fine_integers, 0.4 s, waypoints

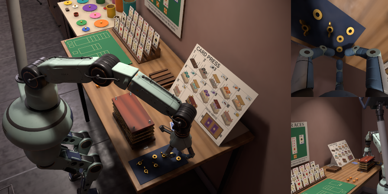R 388 -540 43, 0 1 -100, 100 0 0, 28, tips 0 -22 133, 19 11 133, -19 11 133. Base. Camera -50 -1092 1079, 32 63 -71, 89 -45 0
38760,-53991,4252,-22210,-22122,-57,2796,0,-2193,13275,1931,1121,13254,-1875,1089,13289,0,0,0

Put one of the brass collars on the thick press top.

38779,-54275,471,-22227,-22144,-60,2810,0,-2200,13302,1909,1045,13290,-1840,1088,13291,-3,4,0
